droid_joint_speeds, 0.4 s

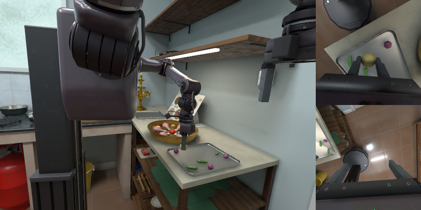R joints -13 139 28 113 -73 45 139, 421 -292 373, 0 0 -100, 0 -100 0, 110. L joints 92 39 -112 118 -71 -8 147, 376 135 81, 0 0 -100, 34 94 0, 39. Torso joints 778. Base. Camera 120 -542 410, 17 97 -19, 99 -16 5

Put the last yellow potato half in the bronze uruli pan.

[-0.01, 0.00, 0.00, 0.00, 0.00, 0.00, 0.00, 0.00, 0.12, 0.84, -0.05, 0.37, -0.10, -0.05, -0.29, 0.67, 0.001, 0.000, 0.000, 0.000]
